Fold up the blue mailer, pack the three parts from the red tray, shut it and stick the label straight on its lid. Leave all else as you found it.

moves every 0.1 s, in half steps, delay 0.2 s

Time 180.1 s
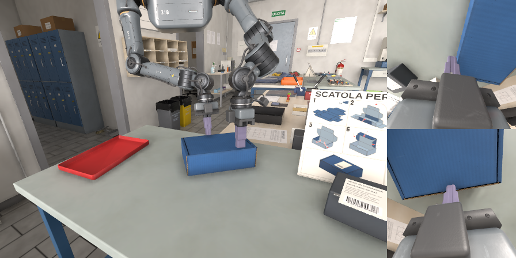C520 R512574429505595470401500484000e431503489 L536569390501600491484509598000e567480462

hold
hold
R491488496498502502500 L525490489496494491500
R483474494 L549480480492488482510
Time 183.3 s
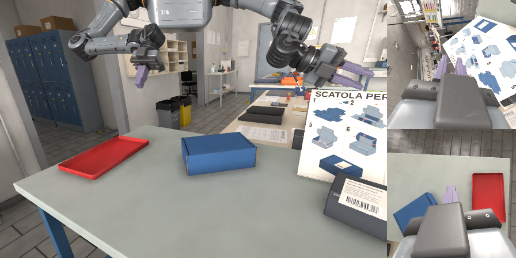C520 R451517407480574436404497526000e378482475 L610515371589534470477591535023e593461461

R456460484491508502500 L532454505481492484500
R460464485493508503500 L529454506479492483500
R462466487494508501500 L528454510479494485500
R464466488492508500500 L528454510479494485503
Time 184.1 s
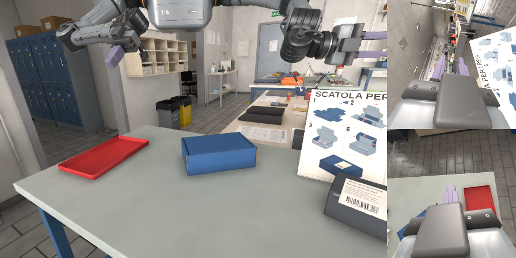C520 R433500401471565430407500538000e367472476 L623495374596503474498600503030e600451461

hold
hold
B500500499
B501497490
B501493475
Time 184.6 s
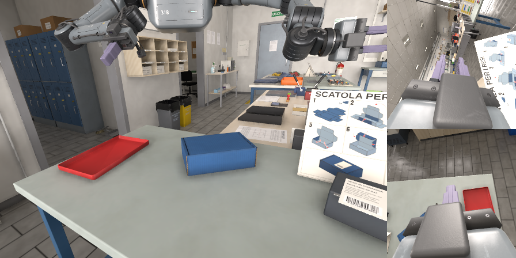C520 R431499401470564429408500539000e365470476 L625492375597500475500600500030e600450461

B502488458
B502485445
B502483438
B501483439
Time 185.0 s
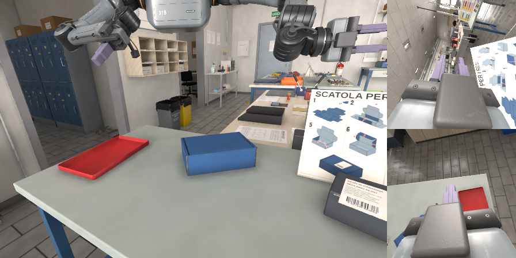C520 R419499404465564432411500545000e359470484 L611492365595500468500600500030e592450452

B501485446
B502488457
B501493473
hold
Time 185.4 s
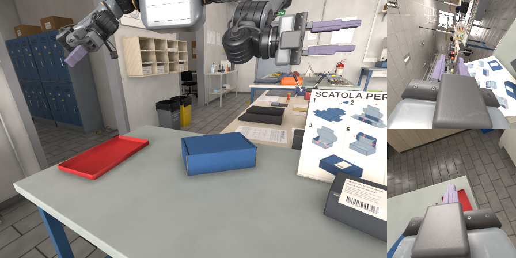C520 R390499418453564439420500561000e346470507 L571493344587500451500600500030e569450433

hold
hold
hold
hold
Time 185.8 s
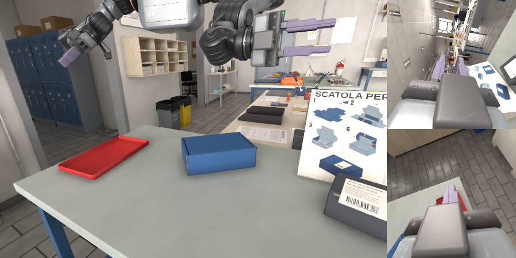C520 R384499422451564441423500564000e343470514 L561493340585500447500600500030e563450429

hold
hold
R500502500 L500504500
R500510500e500510500 L500510500e500510500
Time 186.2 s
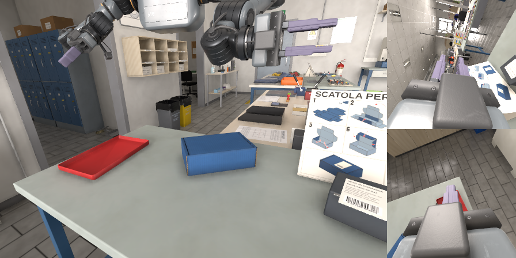C520 R384499422451564441423500564000e343470513 L561493340585500447500600500030e563450429

R500520500e500522500 L500520500e502522500
R500530500e500532500 L500530500e502532500
R500538500e500538500 L500536500e500538500
R500546500e500540500 L500544500e498542500
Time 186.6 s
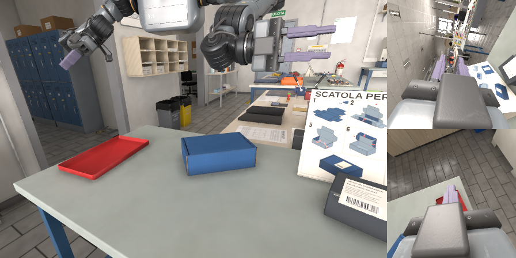C520 R384502422451564441423500564000e343473513 L561496339585500447500600500030e563452429

R500552500e498538500 L500552500e496544499
R500546500e500540500 L500548500e496544499
R500542500e500542502 L500544500e498542500
R500542500e500540502 L500542500e500540500
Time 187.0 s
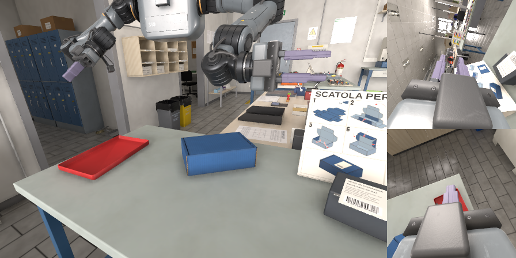C520 R384513422450564441423500564000e343481513 L561506339585500447500600500030e563461429

R500538500e500538500 L500538500e502538500
R500538500e500538500 L500538500e500540500
R500538500e500540500 L500536500e500540500
R500540500e500540500 L500540500e500540500
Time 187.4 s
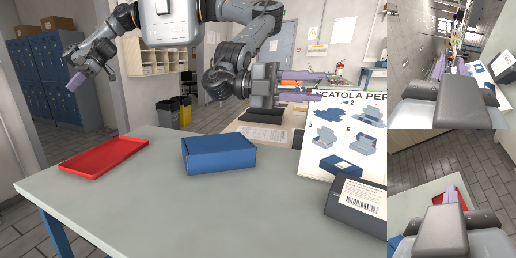C520 R384521422450564441423500564000e343490513 L561515340585500447500600500030e562470429

R500538500e500540500 L500540500e500540500
R500538500e500542500 L500538500e502540500
R500540500e500542500 L500538500e502540500
R502542500e500542500 L500542500e500542500
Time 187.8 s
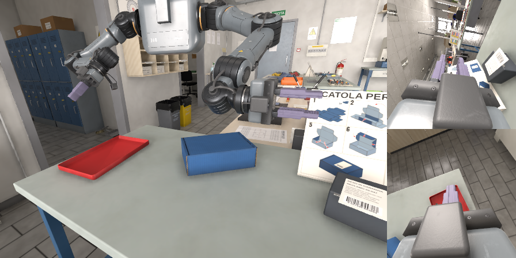C520 R384530422451564441423500564000e343499513 L561524340585500447500600500030e562479429

R502542500e500542500 L500542500e500542500
R500540500e500542500 L500542500e500542500
R498540500e500542500 L500540500e500542500
R500542500e500542500 L500542500e500542500
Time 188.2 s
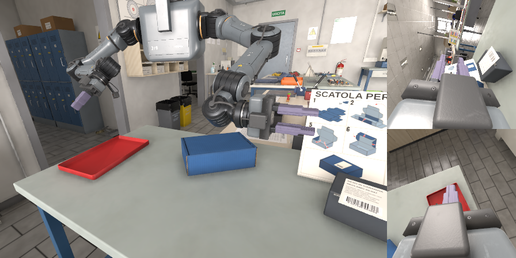C520 R384540422451564441423500564000e343508513 L561533339585500447500600500030e562488429

R500542500e500542500 L500542500e500542500
R500542500e500542500 L500542500e500542500
R500542500e500542500 L500542500e500542500
R500542500e500542500 L500542500e500542500
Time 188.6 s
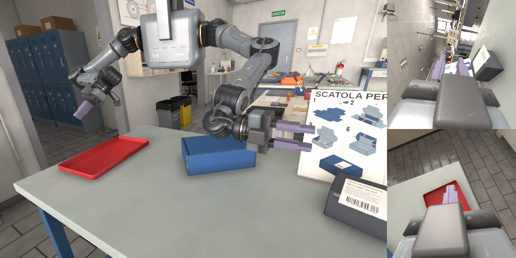C520 R384549422451564441423500564000e343517513 L561543340585500447500600500030e562498429

R500536500e500542500 L500536500e502540500
R500528500e502544500 L500528500e506536501
R500520500e502530500 L500518500e506524501
Re500512500 Le502510500
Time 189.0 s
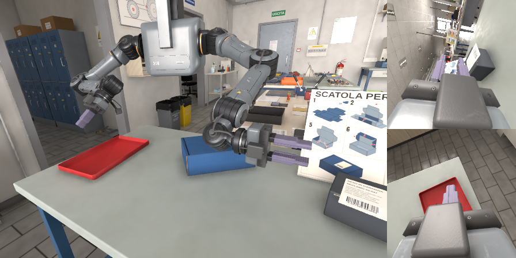C520 R384557422451564441423500564000e343527513 L561551340585500447500600500030e563507429

L500502500
hold
L500504500
hold
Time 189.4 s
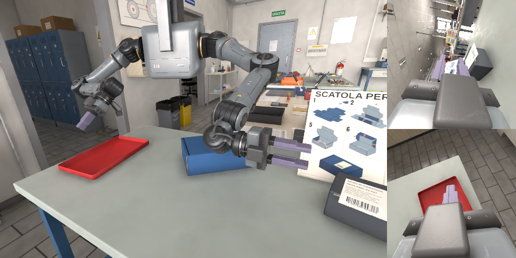C520 R384559422451564441423500564000e343531513 L561553340585500447500600500030e563510429

hold
L510522494
L521550486
L528566484
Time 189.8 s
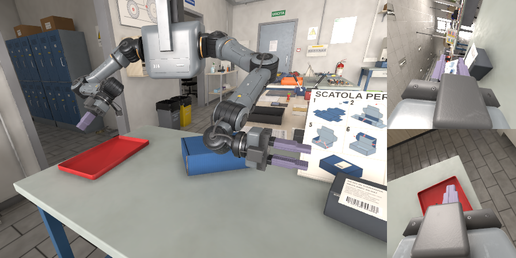C520 R384559422451564441423500564000e343531513 L561553339585500447500600500030e563510429

L529570482
L529572482
L529568482
L519548488
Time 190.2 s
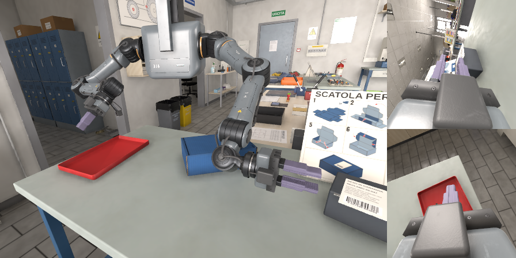C520 R384559422450564441423500564000e343531513 L567568335585500447500600500030e556514428

L507520495500502502500
hold
hold
hold
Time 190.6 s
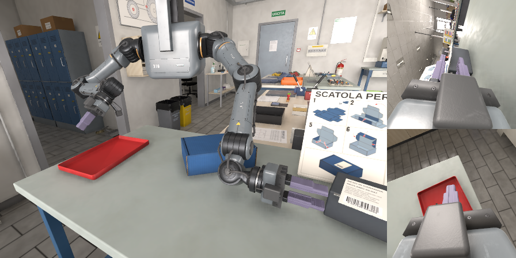C520 R384559422450564441423500564000e343531513 L571576333585500447500600500030e549519428

hold
L514500491
L529500482
L533498479
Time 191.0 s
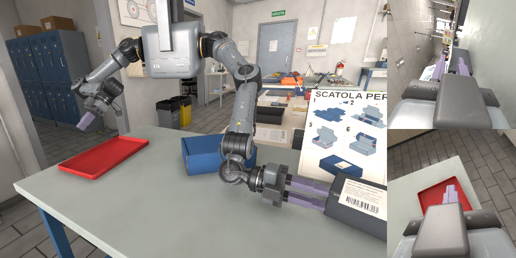C520 R384559422450564441423500564000e343531513 L571576333585500447500600500030e549519428

L529500482
L517502489
hold
hold
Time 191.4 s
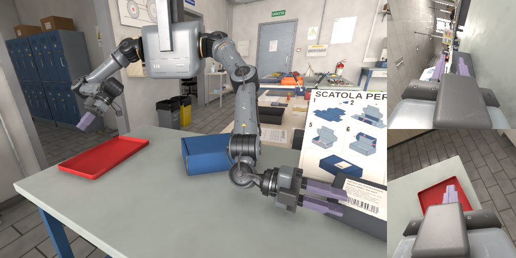C520 R384559422450564441423500564000e343531513 L578576329585500447500600500030e546520427

L500498500500500500470
hold
hold
hold
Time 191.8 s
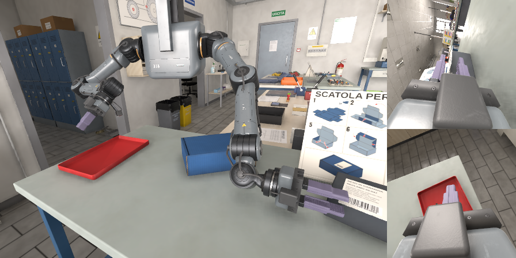C520 R384559422451564441423500564000e343531513 L578576329585500447500600500030e546520428

hold
hold
hold
hold
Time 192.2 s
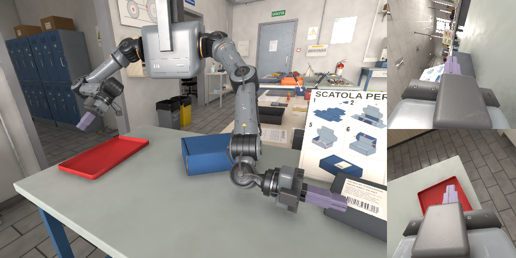C520 R384559422451564441423500564000e343531513 L578576329585500447500600500000e546520427

hold
L500494500492500508500
L498486498484500515500
L495474495484500517500
L491466494487500513500
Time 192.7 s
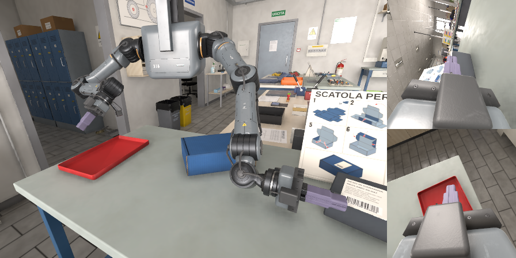C520 R384559422450564441423500564000e343531513 L578575329585501447497600497000e547520427

L483460494498500502500
L482460498511500488500
L479460502516500483500
L479458504516500485500
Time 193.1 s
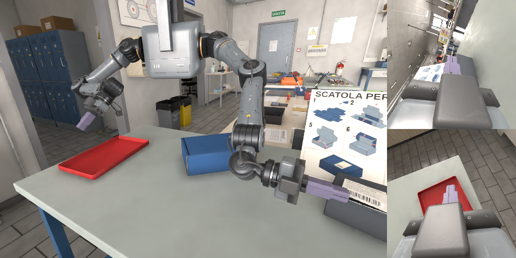C520 R384559422451564441423500564000e343531513 L576568328585503447490599490000e553515427

L470450506508500492500
L463442510503500497500
L460440514
L462442512
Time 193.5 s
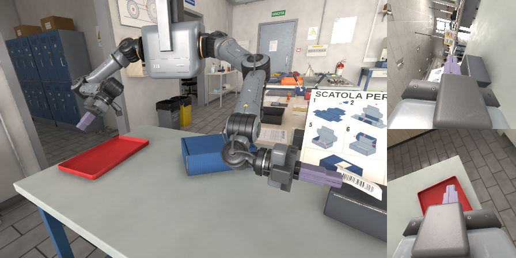C520 R384559422451564441423500564000e343531513 L571558329585500447500600500000e556510426

L476464507
hold
hold
hold
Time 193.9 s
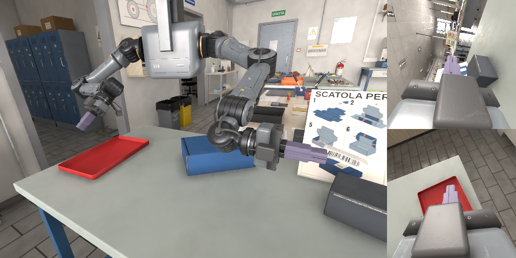C520 R384559422451564441423500564000e343531513 L563547331585500447500600501000e560506426

hold
hold
R500498500 L500498500
R500492500e500492500 L500490500e496492499
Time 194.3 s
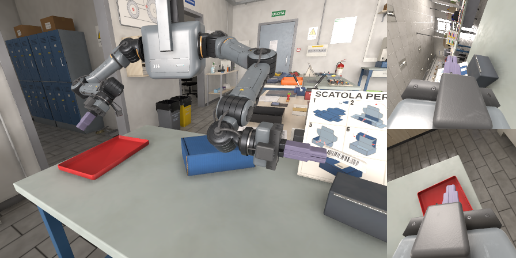C520 R384559422451564441423500564000e343531513 L563547331585500447500600500000e560506426

R500482500e500480500 L500480500e496480499
R500472500e500470500 L500472498e498470500
R500464500e500464500 L500464498e500464500
R500456500e500462500 L500456500e502458500
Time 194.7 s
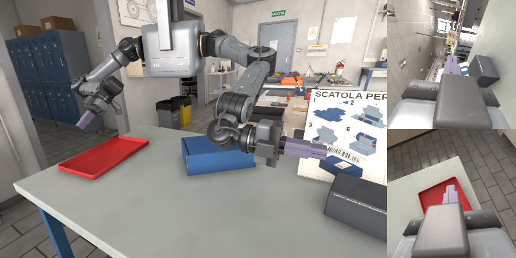C520 R384557422451564441423500564000e343529513 L563545331585500447500600500000e560504426

R500448500e502462500 L500448500e504456501
R500452500e502462500 L500454500e502458500
R500460500e500460500 L500460500e500460500
R500462500e500458500 L500462500e500460500
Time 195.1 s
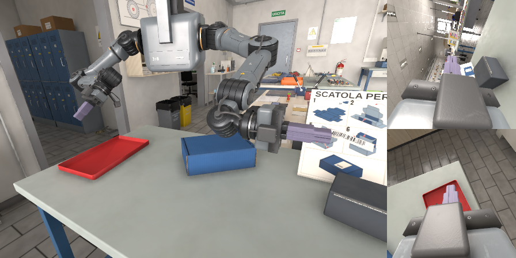C520 R384547422450564441423500564000e343521513 L563535331585500447500600500000e560495426

R500460500e500458500 L500460500e500458500
R500460500e500458500 L500458500e500458500
R500458500e500458500 L500458500e500460500
R500460500e500458500 L500460500e500460500
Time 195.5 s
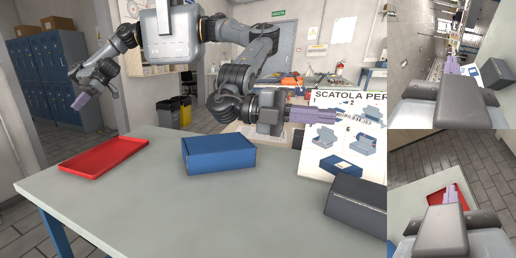C520 R384538422450564441423500564000e343512513 L563526331585500447500600500000e560486426

R500460500e500458500 L500460500e500460500
R500458500e500460500 L500458500e500458500
R500460500e500460500 L500460500e498460500
R500460500e500460500 L500460500e500460500
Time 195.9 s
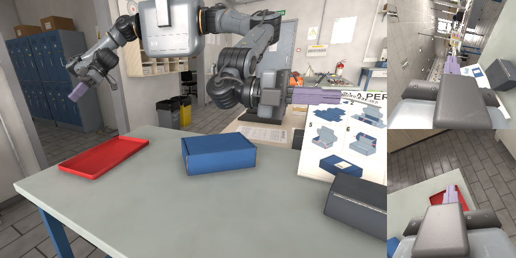C520 R384529422451564441423500564000e343502513 L563517331585500447500600500000e560477426

R500458500e500460500 L500460500e500460500
R500458500e500460500 L502458500e500460500
R500464500e500460500 L500462500e498462500
R500464500e500460500 L500462500e500462500
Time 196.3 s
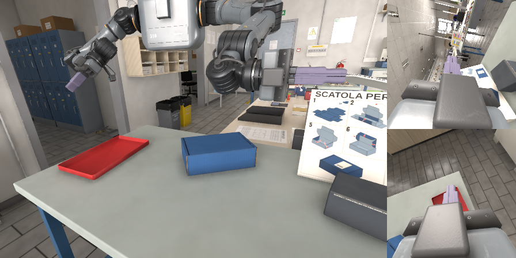C520 R384519422450564441423500564000e343493513 L563508331585500447500600500000e560468426

R500460500e500460500 L500462500e500460500
R500458500e500460500 L500458500e500460500
R500462500e500460500 L500462500e500462500
R500464500e500460500 L500464500e500462500
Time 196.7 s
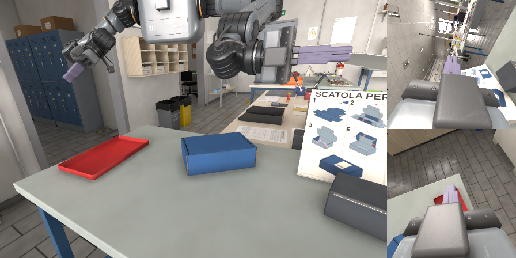C520 R384511422450564441423500564000e343485513 L563499331585500447500600500000e560459426

R500466500e500458500 L500466500e498462500
R500472500e498458500 L500472500e494466499
R500482500e498472500 L500484500e496478499
Le500492500
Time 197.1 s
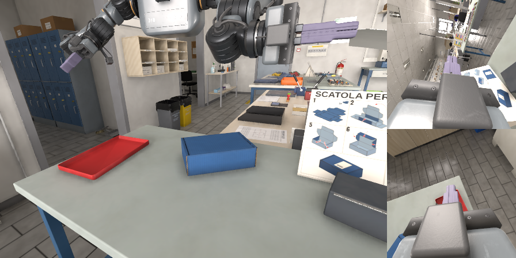C520 R384503422451564441423500564000e343476513 L563491331585500447500600500000e560450426

L500498502
hold
hold
hold
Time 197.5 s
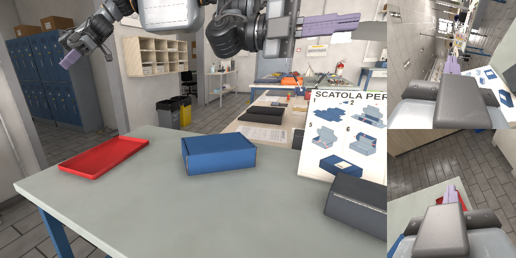C520 R384501422450564441423500564000e343472513 L563489331585500447500600500000e560448426

L485522493505508507500
L469546485510514512500
L460554485513516515500
L458554485513518515500
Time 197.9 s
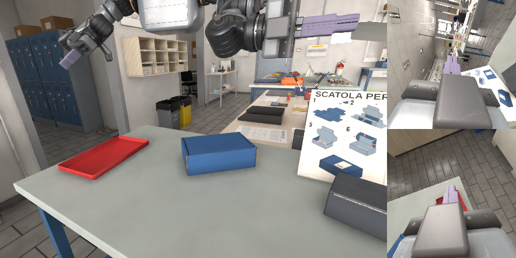C520 R384501422451564441423500564000e343472513 L562490330583503445498600502000e560448426

L461552483513518515500
L461552483513520515500
L450554485513524515500
L439556487515530514500
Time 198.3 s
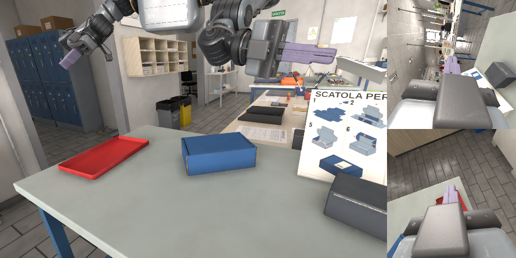C520 R384501422451564441423500564000e343472513 L553502327575517436488599512000e557450426

L433558487515534514500
L435554488513534513500
L442542493510530508500e495486495
L449530497507528504500
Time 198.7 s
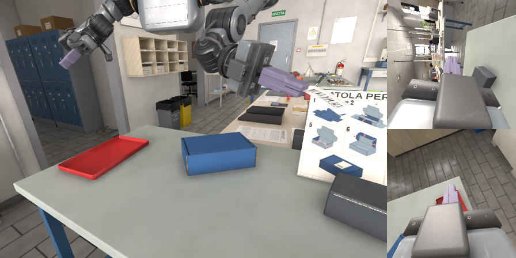C520 R384500422450564441423500564000e343472513 L541515324557532424482595526000e556450425

L453522498505526503500
L455522500505526503500
L452524502504526501500
L451524501504528501500
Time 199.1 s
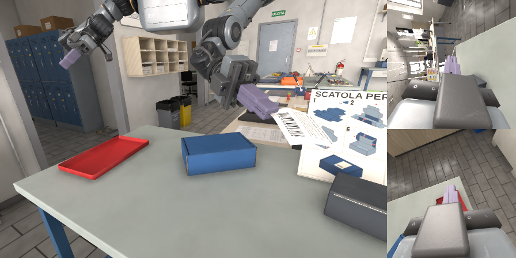C520 R384500422450564441423500564000e343472513 L529522323538539416484592536000e555448424

L443522506503532503500
L436520512500536502500
L431520517498538502500
L430522519500538500500e496504499
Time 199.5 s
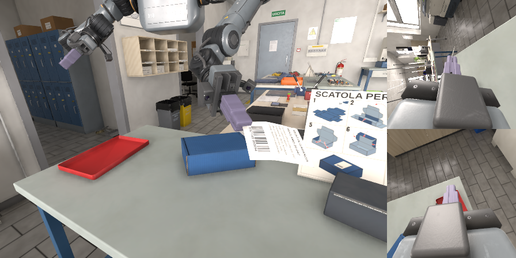C520 R384500422450564441423500564000e343472513 L517528323519542411492591541000e554446424

L431520524498538500500e503516505
L433518532496538501500e510524510
L435518537496538501500e508528510
L435516537494536501500e504530511
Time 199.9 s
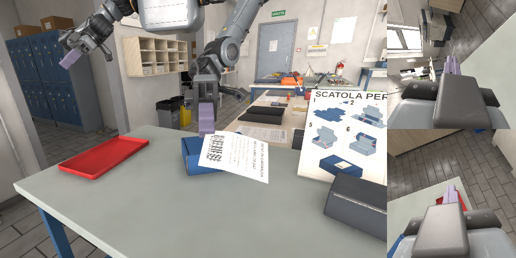C520 R384500422451564441423500564000e343472513 L502532328492541409503591541000e553447424

L437516543494536501500e511534517
L439518552495536503500e512536519
L443518555495536503500e509532516
L440518556495536503500
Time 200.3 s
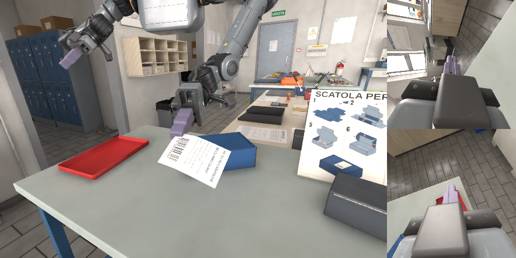C520 R384500422450564441423500564000e343472513 L487536337467537413514593535000e555454426

L443520563495536503500
L445520572495536505500e503528515
L448520577497536505500
L450520577497536503500
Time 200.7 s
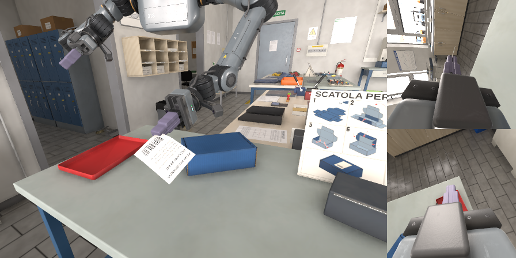C520 R384500422450564441423500564000e343472513 L474540349444533424520594527000e555459429

L453516582495538503500
L457518591495538505500e501522513
L461518594496538507500e506530520
L460516596496538507500e506528520
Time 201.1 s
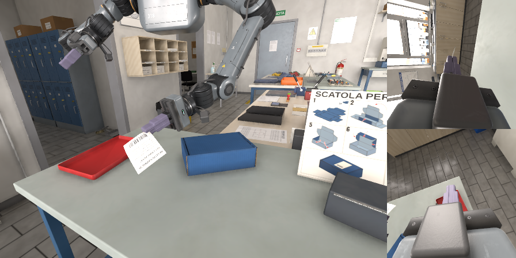C520 R384500422450564441423500564000e343472513 L463544367424530442524596518000e555464431

L466508597496536509500e501520515
L473504603497536512500e498516510
L477504605497536512500e494516509
L479504604497536512500e490518508
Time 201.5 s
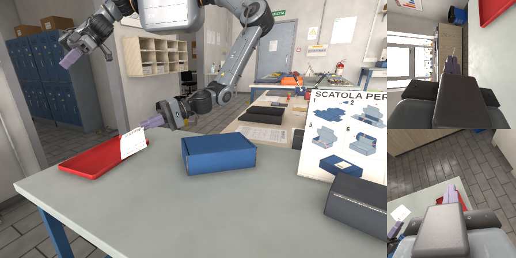C520 R384500422451564441423500564000e343472513 L455547388409523464522597508000e556469435

L483498603499534516500e499522516
L491490605500532520500e507526522
L497486606500530520500
L499484596500528518500
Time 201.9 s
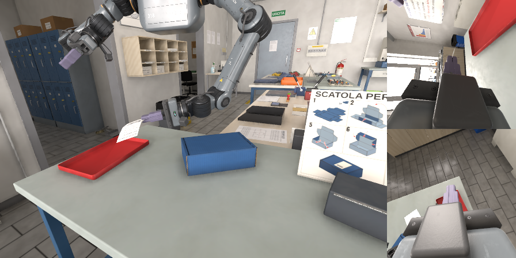C520 R384500422450564441423500564000e343472513 L450547412401513490513599501000e555473437

L498490557501518513500
L500498518501508504500
hold
hold
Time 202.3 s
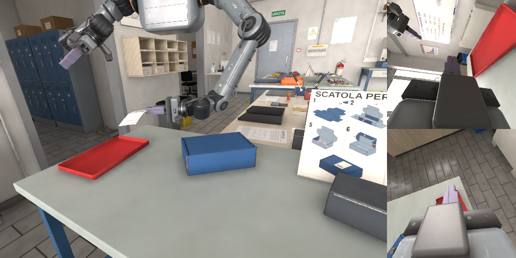C520 R384500422451564441423500564000e343472513 L450545431400500508500600500000e556477441

B500500501
B501503508
B502508521
B504513536
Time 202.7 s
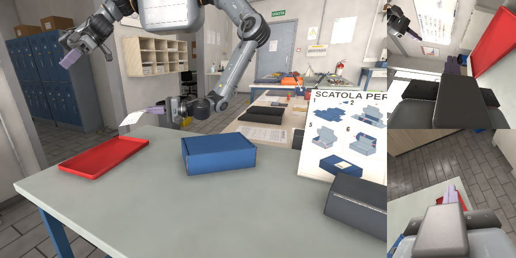C520 R384500422451564441423500564000e343472513 L450545431400500509500600500000e556477441

B505517548
B506521559
B507524566
L502500500 B507526570
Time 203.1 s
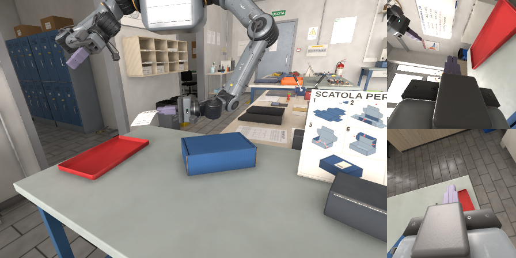C520 R399500411457564436417500556000e350472498 L465545426400500499500600500000e569477447

B507526571
B507525569
B506522562
B505519553
